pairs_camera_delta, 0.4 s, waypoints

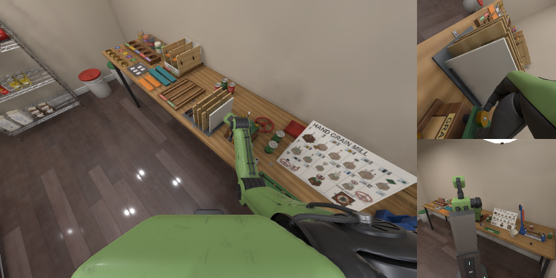R 148 -85 848, 40 18 90, -62 -66 42, 19, tips 14 23 125, 15 70 125, 6 43 74, -10 40 66. Base. Head 0 58. Camera 803, 0 -53 -85

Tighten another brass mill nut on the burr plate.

position x=+0 y=+0 z=+0 rotation rx=-0.1 ry=+0.1 rz=+0.2 grip=-9 thumb thumb_x=+1 thumb_y=+6 thumb_z=+0 index index_x=+0 index_y=-5 index_z=+0 middle middle_x=+0 middle_y=+0 middle_z=+0 ring ring_x=+0 ring_y=+0 ring_z=+0 | base forward=+0 left=+0 turn_left=+0.0
